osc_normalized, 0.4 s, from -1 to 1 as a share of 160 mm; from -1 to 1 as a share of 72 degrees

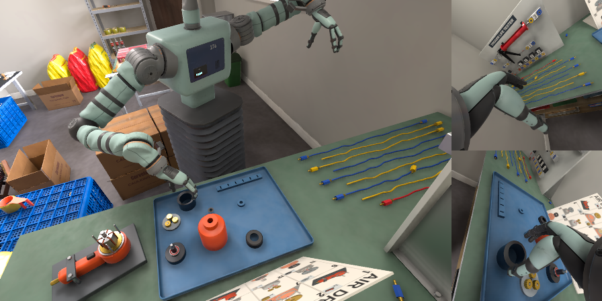R 378 -373 65, 0 0 -100, 91 42 0, 67, tips 13 -1 105, 20 79 106, 5 79 105. L 455 233 362, 0 0 -100, -100 0 0, 81, tips 13 10 103, 18 -89 104, 3 -90 105. Base. Camera 846 -544 609, -61 47 -64, 67 73 -10

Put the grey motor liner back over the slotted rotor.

[-0.003, -0.092, 0.443, -0.001, 0.000, 0.014, -0.38, 0.001, 0.026, 0.000, 0.000, -0.011, 0.000, 0.000, -0.016, 0.000, 0.000, 0.000, 0.000, 0.000, 0.000, 0.000, -1.00, 0.000, 0.000, 0.000, 0.000, 0.000, 0.000, 0.000, 0.000, 0.000, 0.000, 0.000, 0.000]
